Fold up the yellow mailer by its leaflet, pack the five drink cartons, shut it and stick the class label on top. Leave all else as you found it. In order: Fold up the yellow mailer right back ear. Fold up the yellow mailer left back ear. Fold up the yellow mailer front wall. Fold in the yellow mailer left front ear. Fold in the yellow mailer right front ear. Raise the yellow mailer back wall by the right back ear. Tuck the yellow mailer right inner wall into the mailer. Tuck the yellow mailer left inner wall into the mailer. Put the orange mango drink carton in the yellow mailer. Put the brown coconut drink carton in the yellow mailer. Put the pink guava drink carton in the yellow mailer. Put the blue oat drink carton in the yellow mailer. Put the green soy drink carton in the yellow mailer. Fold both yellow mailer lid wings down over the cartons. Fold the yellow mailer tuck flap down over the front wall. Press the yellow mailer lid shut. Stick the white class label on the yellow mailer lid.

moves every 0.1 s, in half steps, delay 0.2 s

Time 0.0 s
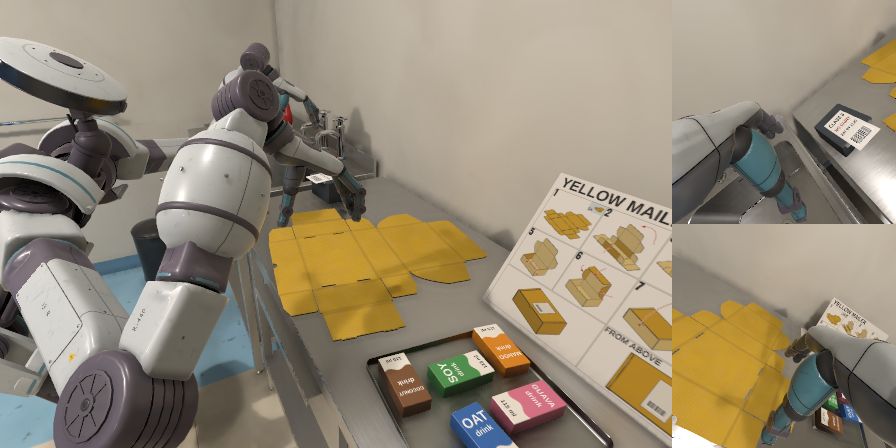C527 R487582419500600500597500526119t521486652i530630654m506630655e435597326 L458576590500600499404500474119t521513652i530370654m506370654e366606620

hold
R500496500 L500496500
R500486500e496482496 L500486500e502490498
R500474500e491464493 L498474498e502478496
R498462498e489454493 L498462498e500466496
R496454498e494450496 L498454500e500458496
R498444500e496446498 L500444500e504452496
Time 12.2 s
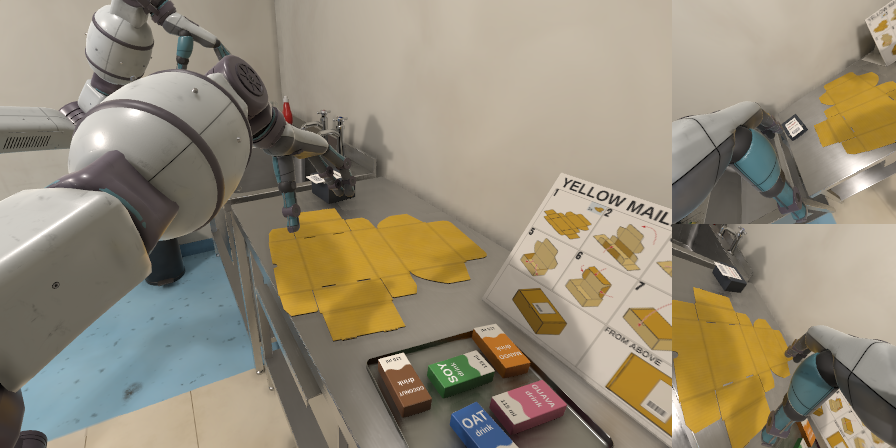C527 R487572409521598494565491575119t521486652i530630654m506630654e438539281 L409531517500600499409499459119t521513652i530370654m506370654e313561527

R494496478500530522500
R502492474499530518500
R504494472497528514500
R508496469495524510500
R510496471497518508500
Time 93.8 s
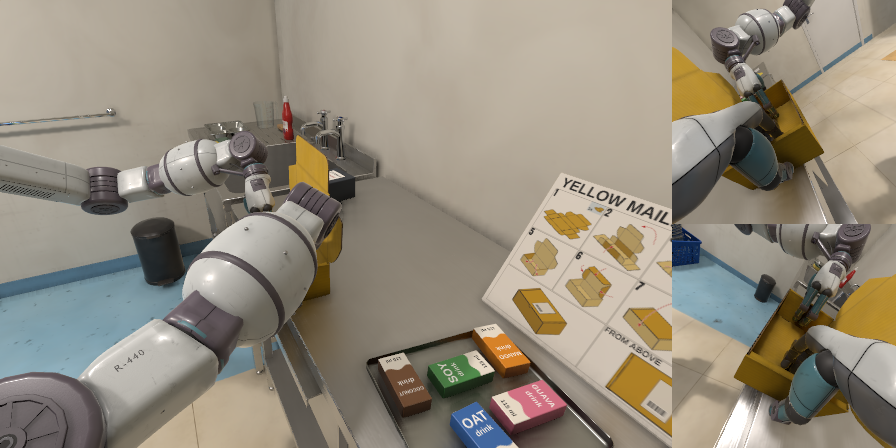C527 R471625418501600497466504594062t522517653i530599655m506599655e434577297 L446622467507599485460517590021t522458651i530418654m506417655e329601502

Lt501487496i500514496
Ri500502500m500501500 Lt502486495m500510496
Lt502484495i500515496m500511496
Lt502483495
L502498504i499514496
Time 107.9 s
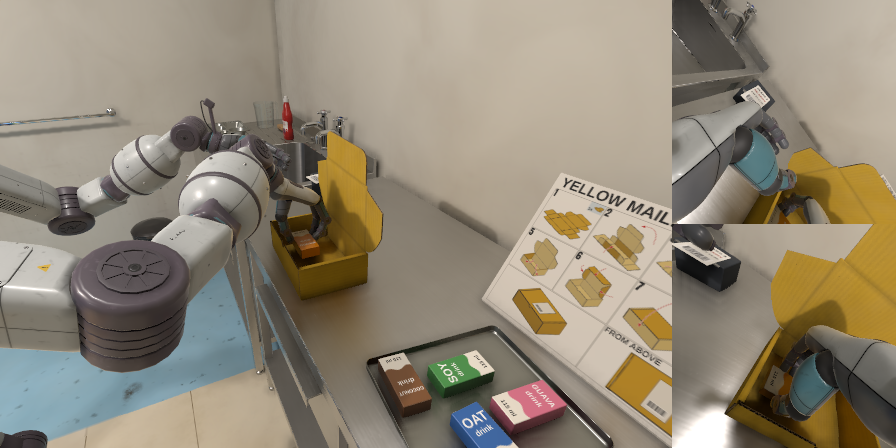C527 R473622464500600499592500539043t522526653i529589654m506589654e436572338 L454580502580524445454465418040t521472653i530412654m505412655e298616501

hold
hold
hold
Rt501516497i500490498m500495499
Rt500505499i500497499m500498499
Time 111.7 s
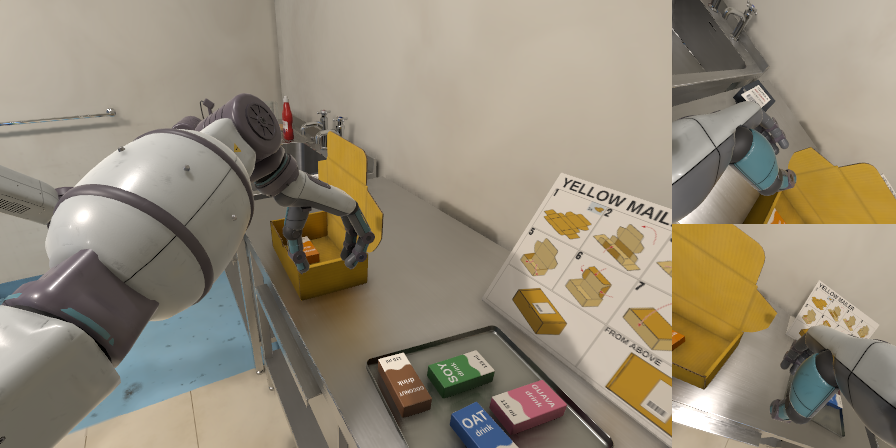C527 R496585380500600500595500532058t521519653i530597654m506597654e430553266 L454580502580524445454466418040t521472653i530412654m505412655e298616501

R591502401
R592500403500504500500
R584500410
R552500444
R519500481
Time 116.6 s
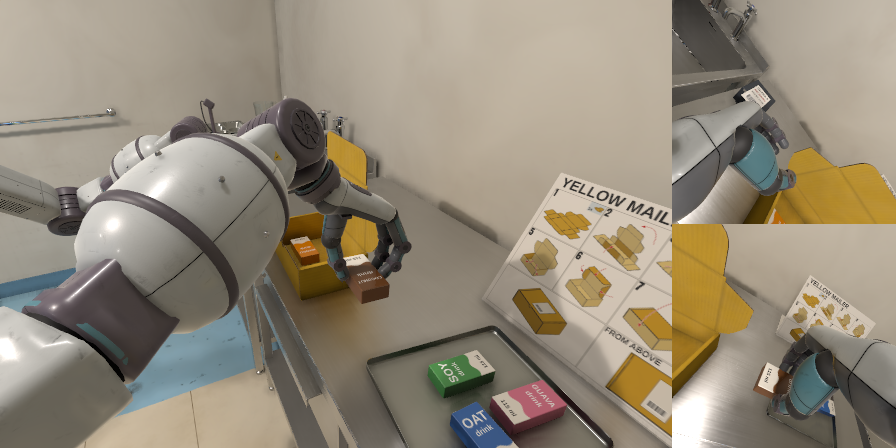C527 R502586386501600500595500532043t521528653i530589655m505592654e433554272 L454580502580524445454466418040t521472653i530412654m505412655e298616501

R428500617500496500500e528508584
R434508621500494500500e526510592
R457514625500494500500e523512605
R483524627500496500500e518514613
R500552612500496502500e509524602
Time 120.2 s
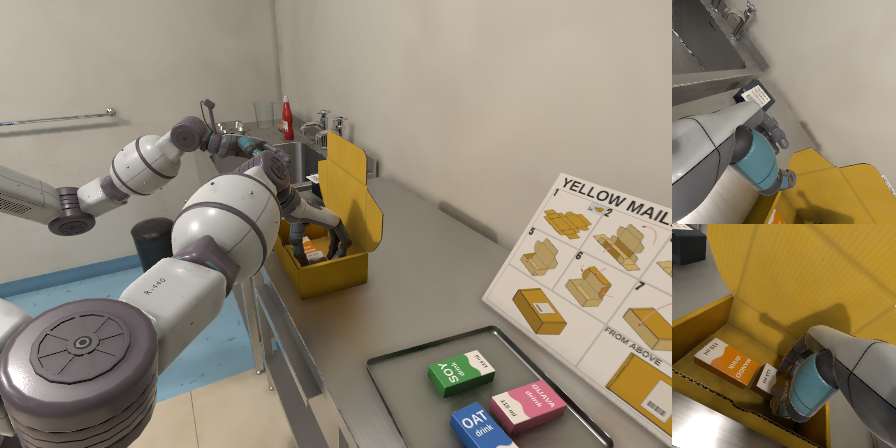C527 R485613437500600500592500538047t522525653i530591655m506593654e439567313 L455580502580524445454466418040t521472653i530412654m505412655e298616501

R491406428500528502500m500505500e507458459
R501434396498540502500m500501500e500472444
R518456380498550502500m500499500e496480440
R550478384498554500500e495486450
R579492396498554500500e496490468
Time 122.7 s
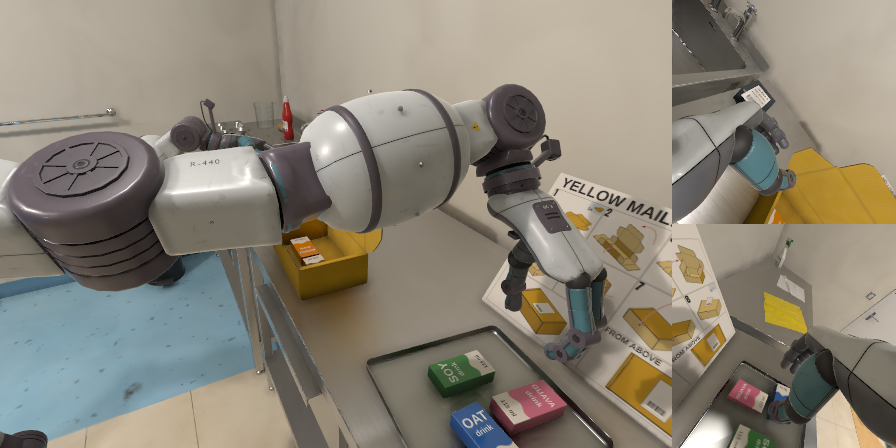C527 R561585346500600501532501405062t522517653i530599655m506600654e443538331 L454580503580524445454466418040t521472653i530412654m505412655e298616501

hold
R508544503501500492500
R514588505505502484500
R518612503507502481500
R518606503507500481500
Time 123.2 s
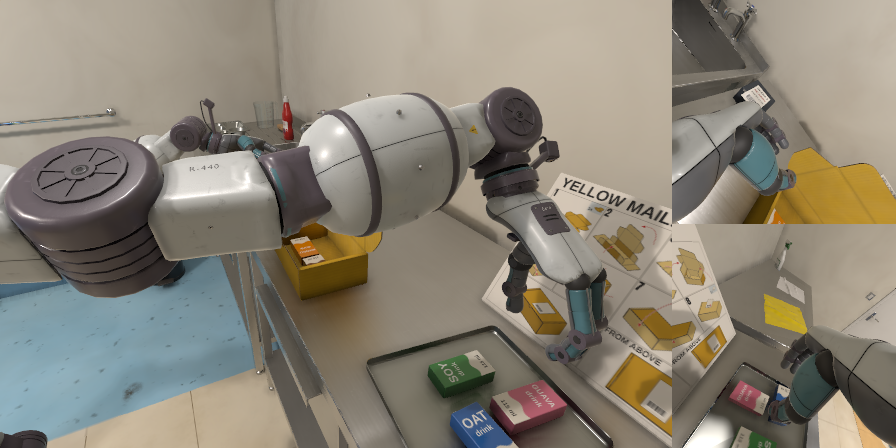C527 R562591346504600501532500405062t522517653i530599655m506600654e443544328 L454580503580524445454466418040t521472653i530412654m505412655e298616501

R512604503505500486500e493554480
R504600504503500492500
R500576504
R500552502
R502524500
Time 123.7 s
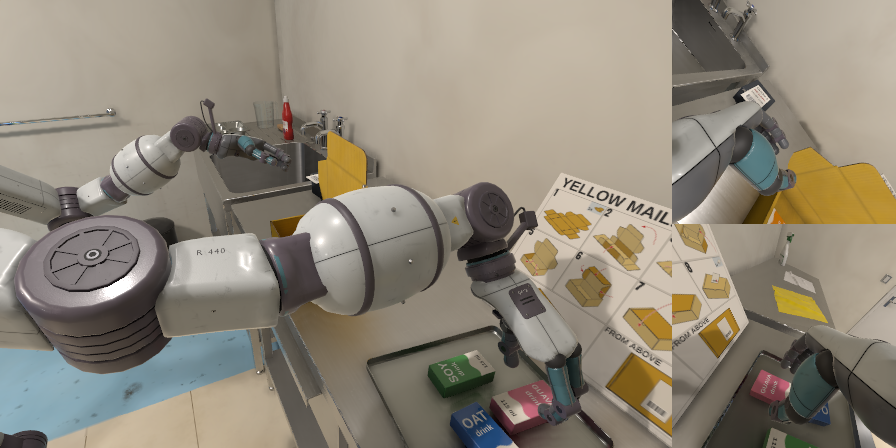C527 R565618347516599505531500405062t522517653i530599655m506600654e442558326 L454580502580524445454466418040t521472653i530412654m505412655e298616501

R500508498
hold
hold
hold
hold
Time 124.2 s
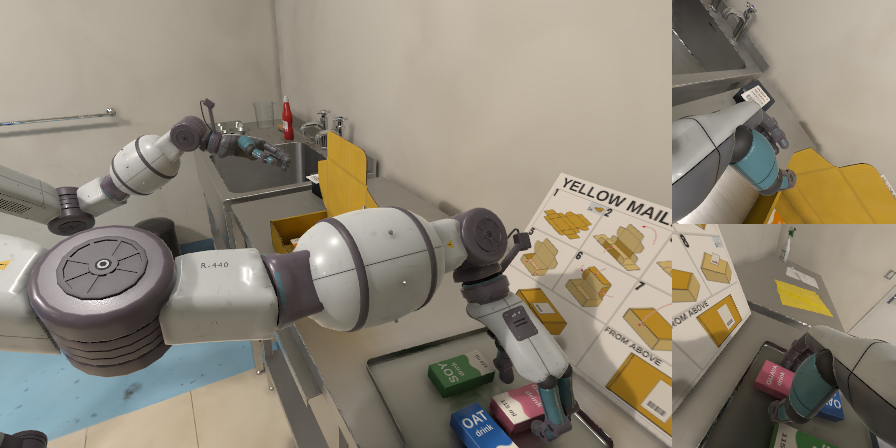C527 R565623347516599505531500405062t522517653i530599655m506600654e441559327 L454580502580524445454466418040t521472653i530412654m505412655e298616501

R500500498
hold
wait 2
Rt500502500i500498500m500499500
Rt500506500i500495500m500495500
Rt500509500i500491500m500492500
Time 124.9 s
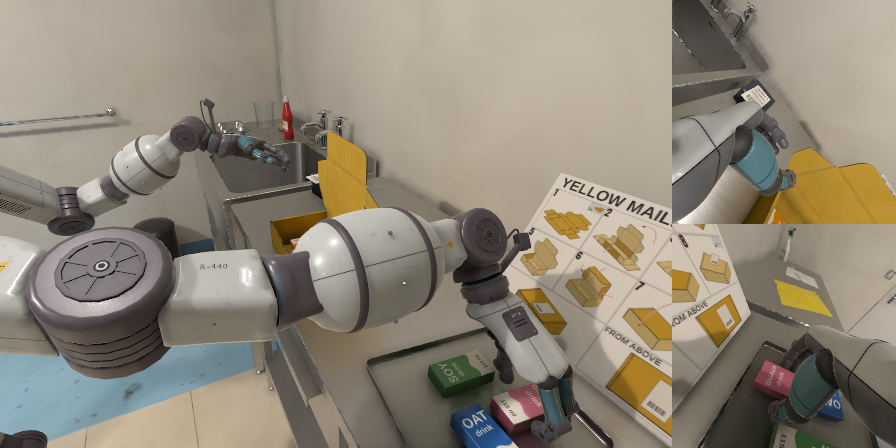C527 R565623347516599505531500405062t522517653i530599655m506600654e441559326 L454580502580524445454466418040t521472653i530412654m505412655e298616501

Rt500511500i500490500m500490500
Rt499500500i500499500m500500501
Rt500506499i500496499m500499500
Rt501516497i500490498m500496499
Rt502528493i499481496m500490497
hold
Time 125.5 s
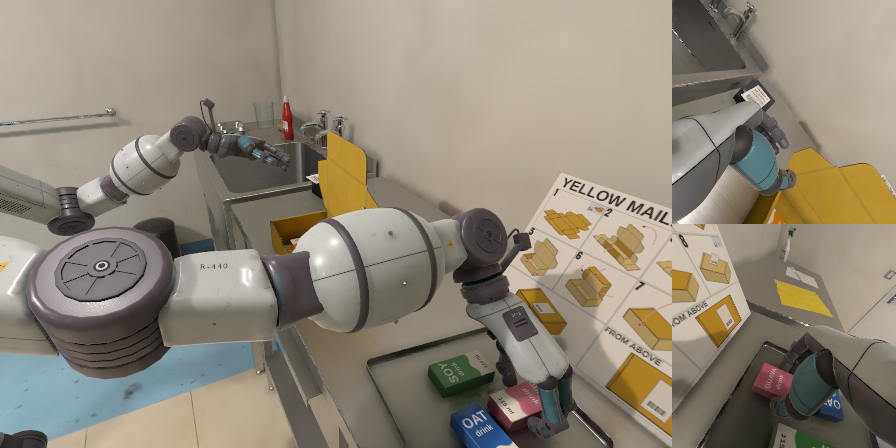C527 R565623347516599505531500405046t522526653i530591654m506592655e441559326 L454580502580524445454466418040t521472653i530412654m505412655e298616501

Rt502527493i500481495m500490497
hold
hold
R500466500i499481496
R500430500
R500390500
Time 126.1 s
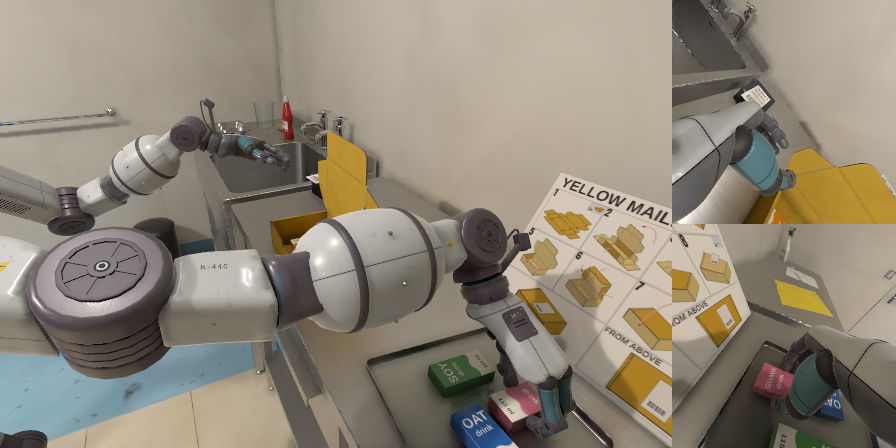C527 R565623347516599505531500405042t521527653i530589654m506591654e441559325 L454580502580524445454466418040t521472653i530412654m505412655e298616501

R492376505500498500500
R473372520500490500500e506456443
R451392540500480500500e503472426
R428434557500472502500e494498418
R409474570500464504500e491518422
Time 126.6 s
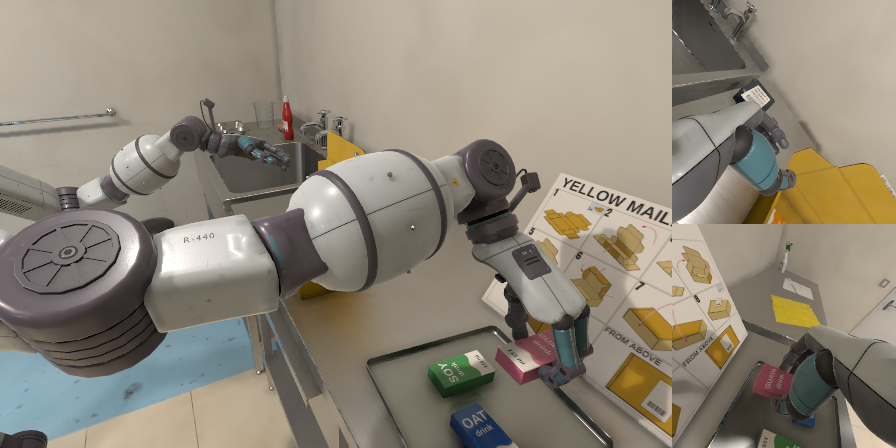C527 R562593350517598506536499407042t521527653i529589655m505591654e443549312 L454580503580524445454466418040t521472653i530412654m505412655e298616501

R399496581500460504500e485528431
R396498587502458502500e486524445
R392502590502456504500e489520457
R390502590500456504500e490518467
R390502588500456504500e492516478
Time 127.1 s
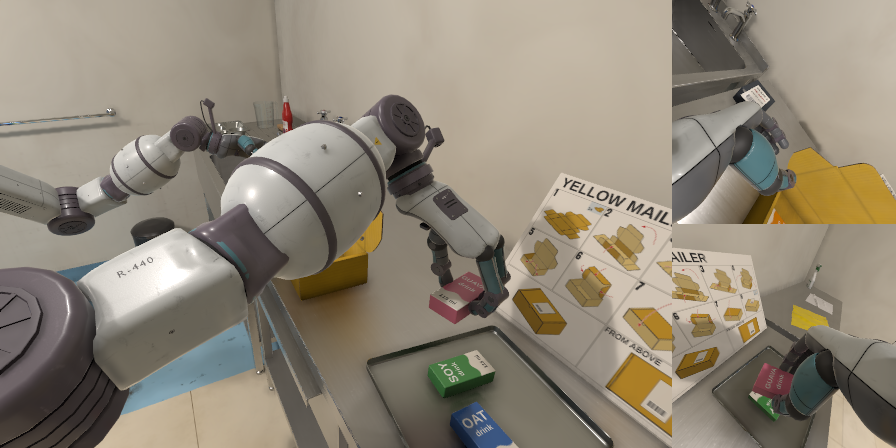C527 R537586370515598511565499424042t521527653i529589655m505591654e440554295 L454580502580524445454466418040t521472653i530412654m505412655e298616501

R392500590502456504500e495512486
R392504590502456504500e496512494
R392504590500456504500e498512502
R394500594500456502500e501510512
R396504597500456502500e504512524
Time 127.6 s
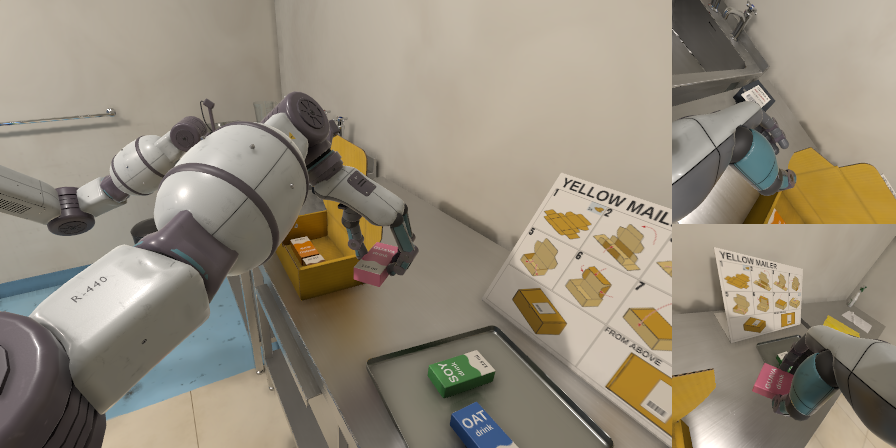C527 R508586393509598515590499455042t521527653i529589655m505591654e439557292 L454580502580524445454466418040t521472653i530412654m505412655e298616501

R409504607502454502500e505512538
R422508616500454504500e508508552
R439512627500454504500e509506568
R453512634502454502500e510508580
R468514639502454502500e506508586
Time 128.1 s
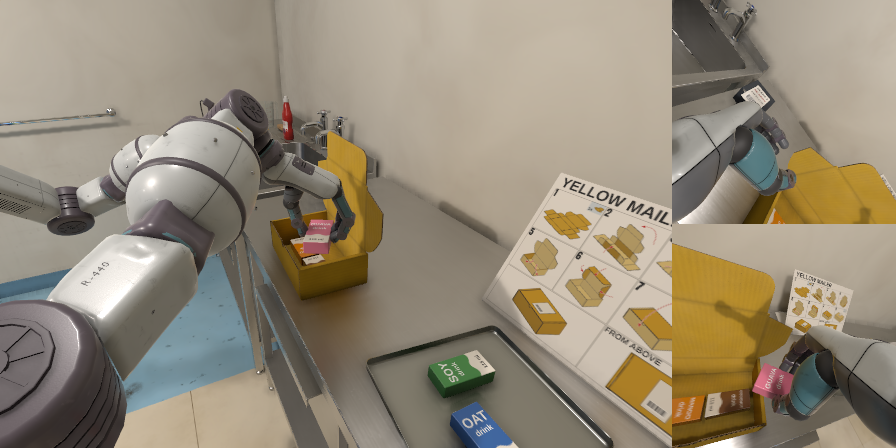C527 R482588424500599516600500499042t521527653i529589655m505591654e440560304 L454580502580524445454466418040t521472653i530412654m505412655e298616501

R475518638502456502500e502508592
R481530626502462500500e498512584
R483554603502468500500e493524569
R490548563504480500500e493524539
R498520524
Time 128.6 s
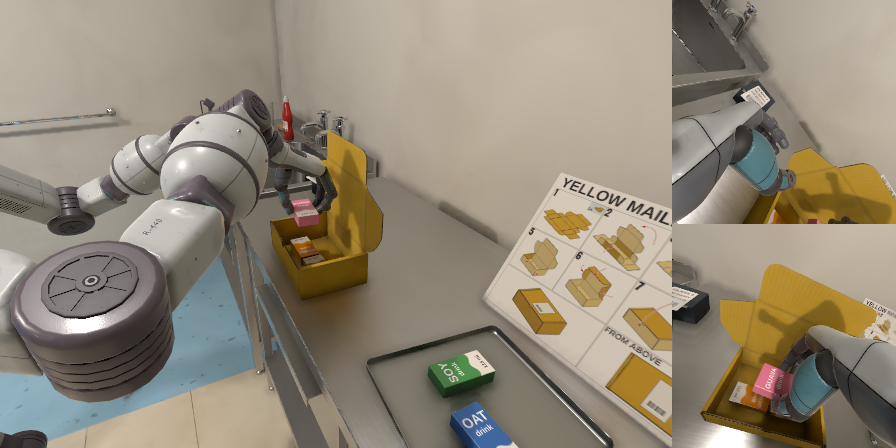C527 R475596458493599514594501535042t521527653i529589655m505591654e440562327 L454580503580524445454465418040t521472653i530412654m505412655e298616501

hold
R498498500
hold
hold
hold
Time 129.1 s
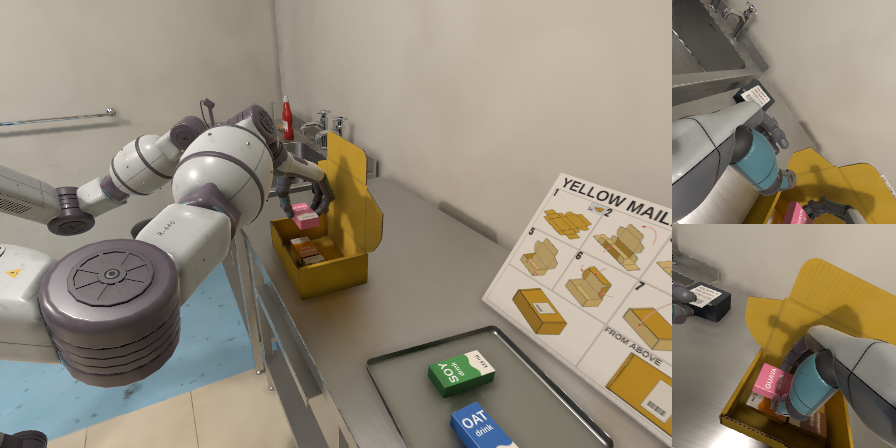C527 R475598460493598516593500538042t521527653i529589655m505591654e440564328 L454580502580524445454466418040t521472653i530412654m505412655e298616501

R498500502
R498500502
hold
hold
R496530500
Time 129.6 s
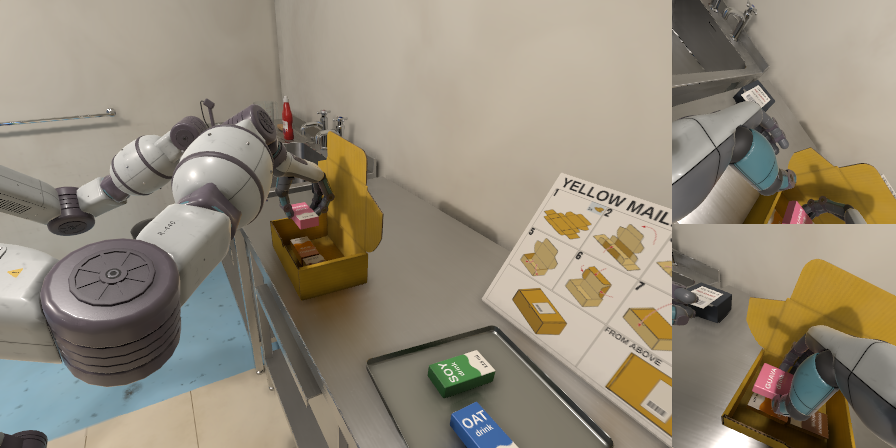C527 R475598461493598516593500538042t521527653i529589655m505591654e440564329 L454580502580524445454466418040t521472653i530412654m505412655e298616501

R494560498
R496576496
R500564498e492526495
R500552500e494518496
R500534500
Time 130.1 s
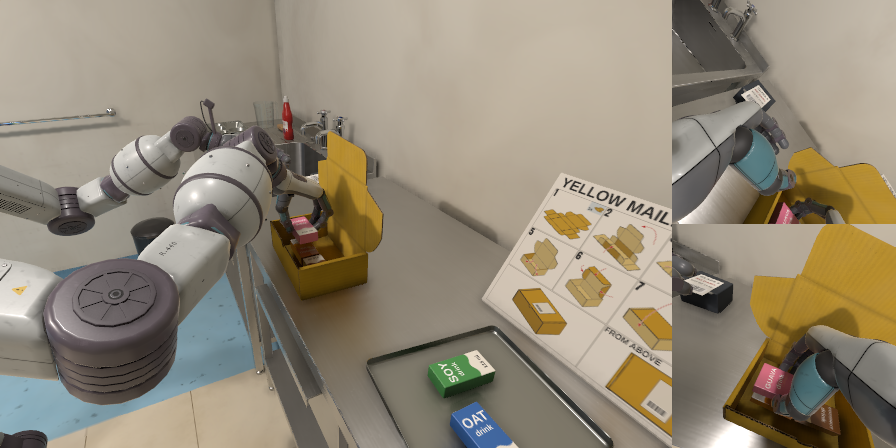C527 R474612461493598516592500538042t521527653i529589655m505591654e438571327 L454580502580524445454466418040t521472653i530412654m505412655e298616501

R498518500
R500504500
hold
hold
hold
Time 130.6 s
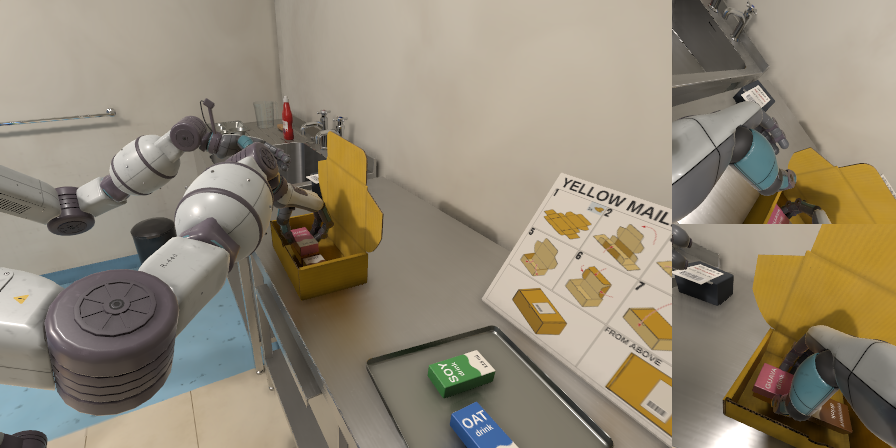C527 R474617461493598516593500538042t521527653i529589655m505591654e437573327 L454580502580524445454466418040t521472653i530412654m505412655e298616501

hold
R500500498
R502500496
hold
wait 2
R500498500t501514497i500490498m500496499
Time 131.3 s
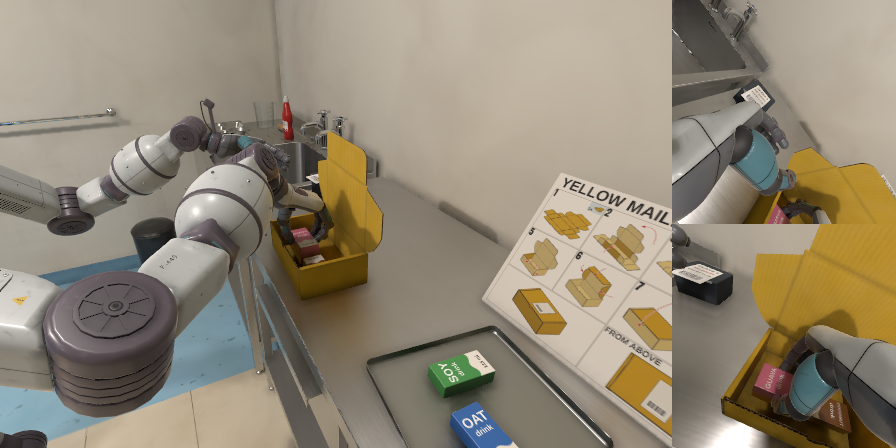C527 R474617460493598516593500538045t521525653i530590655m505591654e437573327 L454580502580524445454466418040t521472653i530412654m505412655e298616501

Rt499500500i500499500m500499500
Rt500499500i500501500m500501500
R500494500
R500466500t501500500i500501500m500501500
R500430498i500501500m500501500
R499398488t500496500i500505500m500505500e516448495
R500390472498498500500t500492500i500508500m500508500e519440481
R505414431e514456443
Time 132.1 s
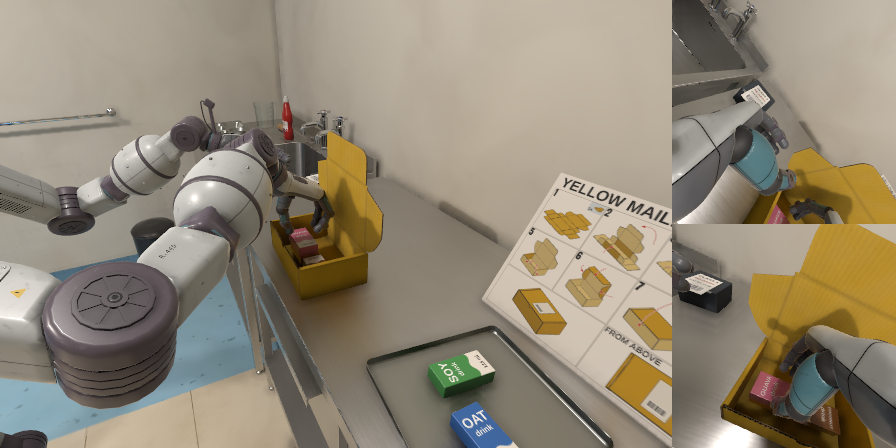C527 R474604460494598516593500538049t521524653i530592655m505593654e439567326 L454580502580524445454466418040t521472653i530412654m505412655e298616501

R509452393496498500500m500503500e505476405
R513474371e498486386
R513480367496498500500e490488380
R511486367494498500500e484488381
R513486369494498500500e478484383
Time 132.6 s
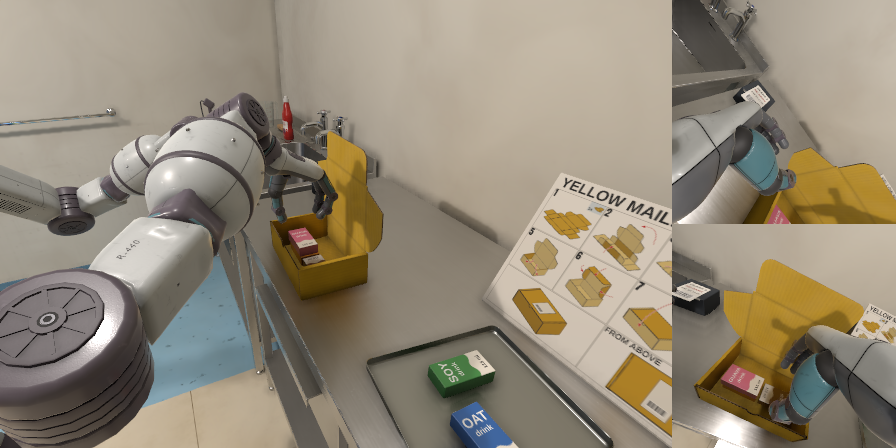C527 R477589433495599514592499539062t521517653i530599655m505600654e440560302 L454580502580524445454466418040t521472653i530412654m505412655e298616501

R519490370494498500500e472484386
R531488372e468482392
R547492374496500500500e467480402
R560498382494498500500e468482418
R573496391494498498500e469484432
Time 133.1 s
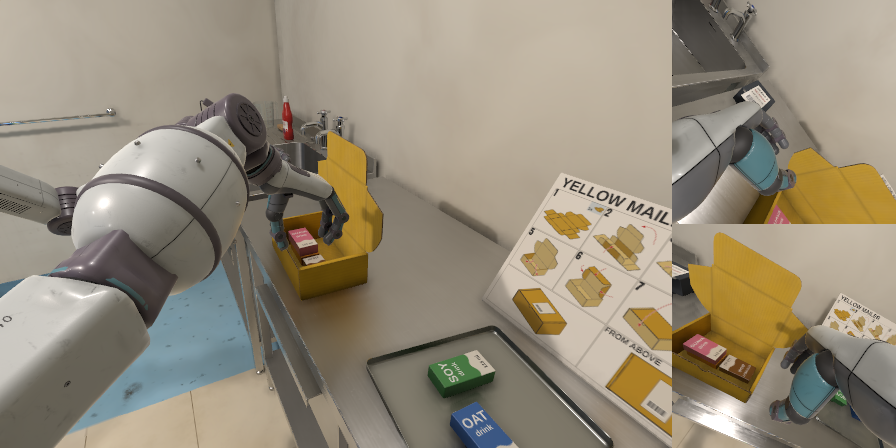C527 R484586398496599510592500540062t521517653i530599655m505600654e433555272 L454580502580524445454466418040t521472653i530412654m505412655e298616501

R583498400e474486446
R590500404496500498500e479488459
R592500405496498498500e484490469
R594498407496498498500e486490475
R594502407496500498500e491492483
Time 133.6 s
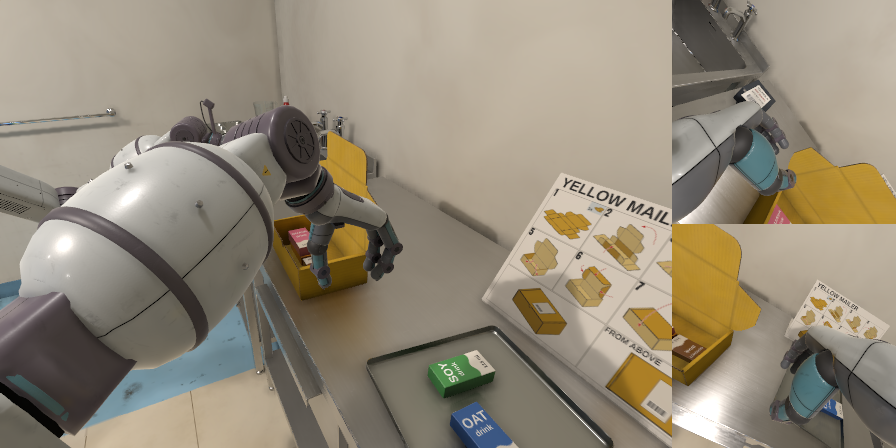C527 R506585371497600506591500542062t521517653i530599655m505600654e426552259 L454580502580524445454466418040t521472653i530412654m505412655e298616501

R594500407496500496500e493492486
R592500407e498494494
R592500407496500496500e502494502
R594498407496500496500e507494510
R592500407496498496500e511492515
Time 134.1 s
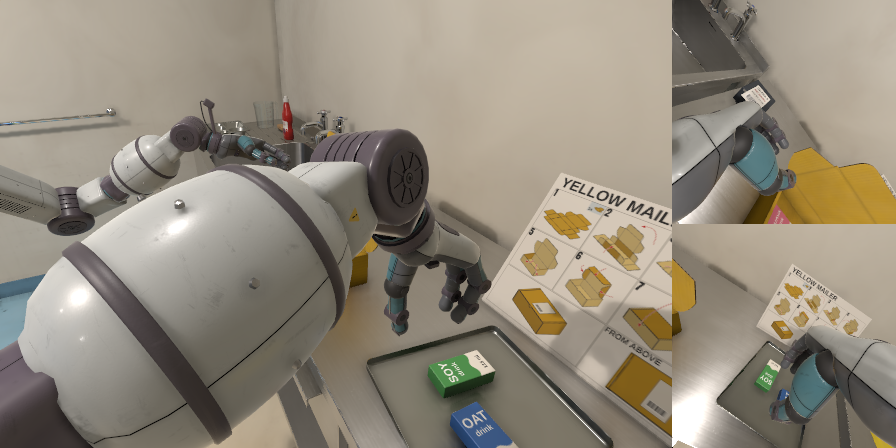C527 R531585345498600503590501543062t521517653i530599655m505600654e426549257 L454580502580524445454466418040t521472653i530412654m505412655e298616501

R586500414496498496500
R554500446
R519502483
hold
hold
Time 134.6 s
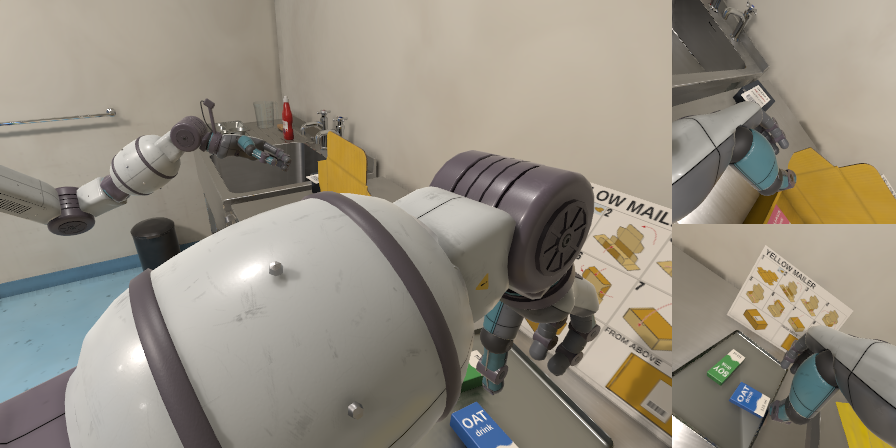C527 R548585328499600500590500544062t521517653i530599655m505600654e428548261 L454580502580524445454466418040t521472653i530412654m505412655e298616501

hold
R500500500
R498524504
R495564514
R491596521500502500500
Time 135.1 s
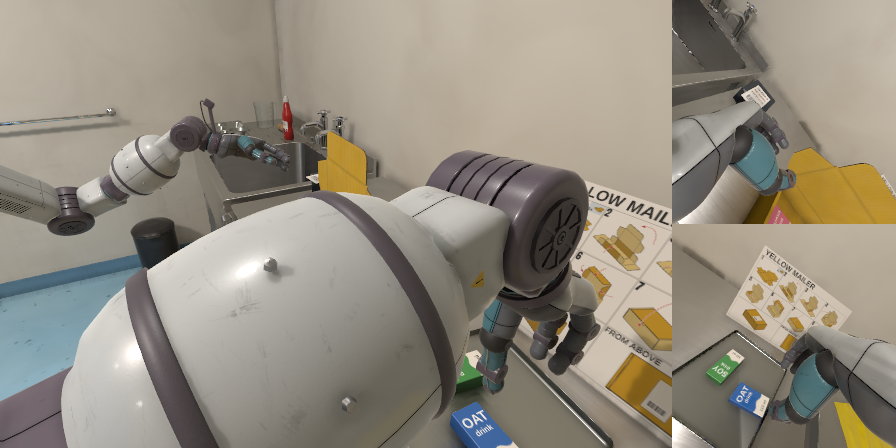C527 R548589329500600500590500543062t521517653i530599655m505600654e428549260 L454580502580524445454466418040t521472653i530412654m505412655e298616501

R490604523
R491602517e494532500
R495602510e494530502
R496588504
R498566502
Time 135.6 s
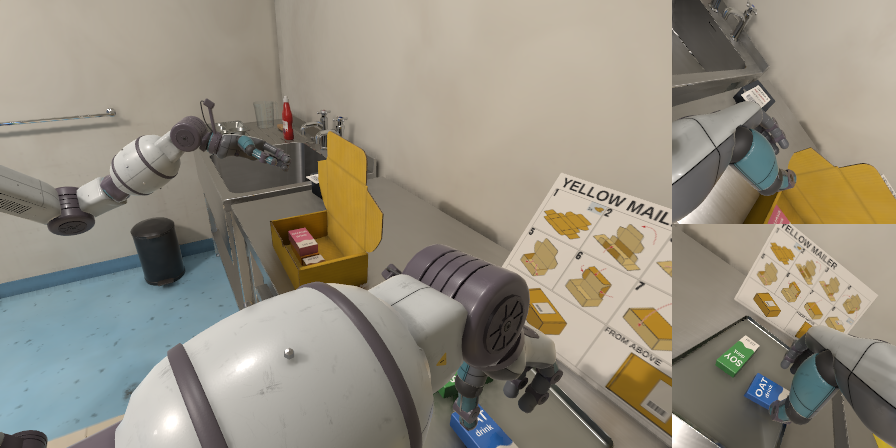C527 R546616333500600500590500543062t521517653i530599655m505600654e427558261 L454580502580524445454466418040t521472653i530412654m505412655e298616501

R500536500
R500516500
hold
hold
hold
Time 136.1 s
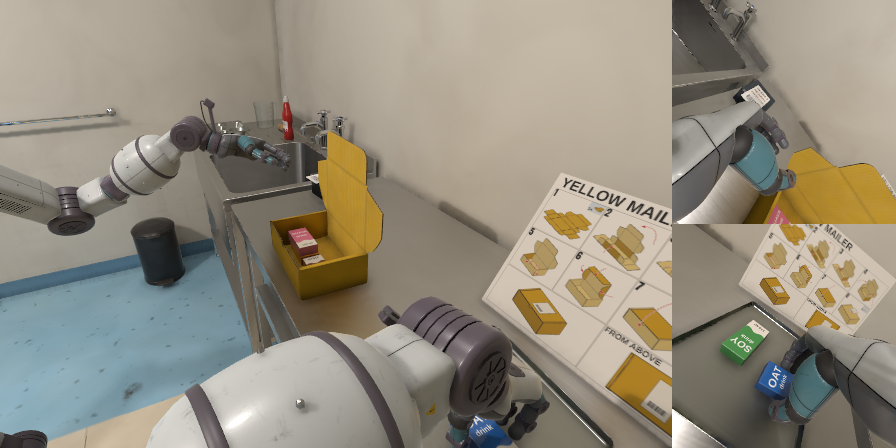C527 R546623333500600500590500543062t521517653i530599655m505600654e426562262 L454580502580524445454466418040t521472653i530412654m505412655e298616501

Rt500505500i500496500m500497500
Rt500508500i500493500m500493500
Rt500511500i500490500m500490500
Rt500510500i500495500m500489500
Rt500503500i500499500m500495500
Rt500503499i500496499m501499499
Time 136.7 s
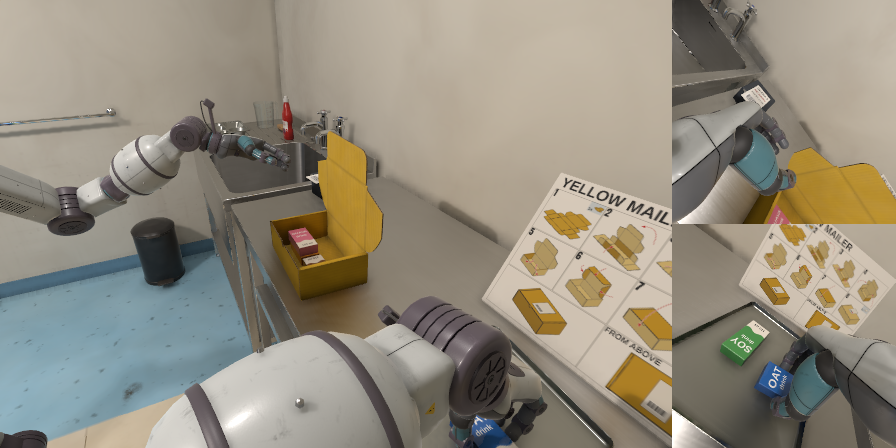C527 R546623333500600500590500543045t521526653i530591655m505591655e426562262 L454580502580524445454466418040t521472653i530412654m505412655e298616501

Rt501514497i500489498m501496498
Rt502524494i500482496m501493497
Rt502527494i500482496m500491498
Rt503527493i500481495m500490497
hold
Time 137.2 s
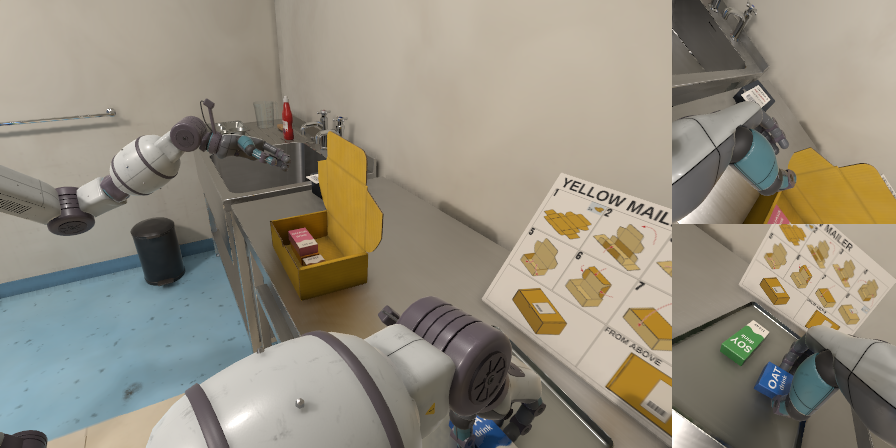C527 R546623333500600500590500543042t521527653i530589654m506590654e426562262 L454580502580524445454466418040t521472653i530412654m505412655e298616501

Rt503527493
Ri499481496
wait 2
R500470500
R500438500
R500402500
R496384502e508454495
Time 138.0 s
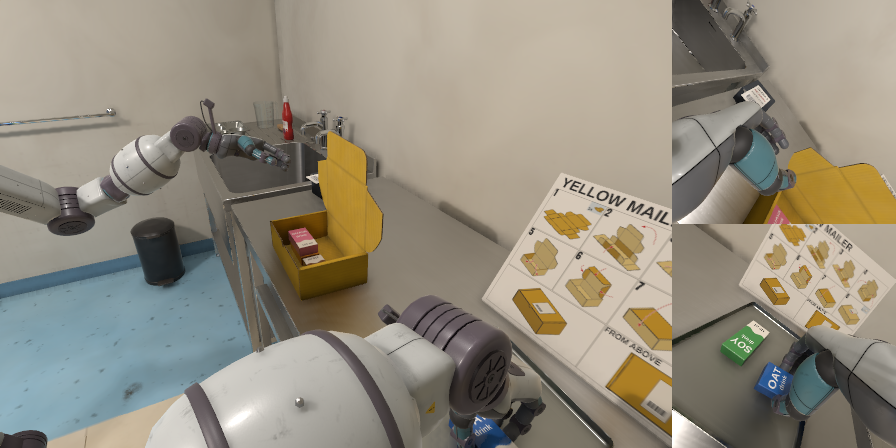C527 R546619333500600500590500543042t521527653i530589655m506590654e426560261 L454580502580524445454466418040t521472653i530412654m505412655e298616501

R487374517e508450495
R472386536e506460498
R450424564e504478500
R434456587500502502500e504488504
R423484600e505500510
